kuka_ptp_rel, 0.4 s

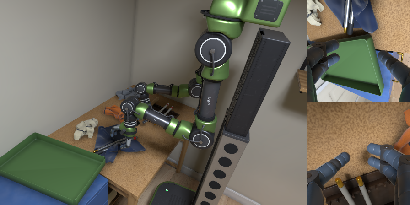R joints -15 4 82 18 -110 37, 437 -107 89, 16 -6 -99, 93 -34 17, 26, tips 0 -22 145, 12 21 146, -12 21 146. L joints 4 -14 117 -11 -111 -25, 419 248 193, 48 -7 -88, -82 33 -47, 59, tips 0 39 145, 12 -38 147, -12 -38 147. Torso joints 816. Base. Camera 36 956 939, 25 -81 -52, -92 -37 13

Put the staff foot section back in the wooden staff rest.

R: PTP_REL {A1 -6.43, A2 7.36, A3 -10.72, A4 4.89, A5 4.68, A6 7.71}
R: GRIP(26.8)
L: GRIP(59.6)
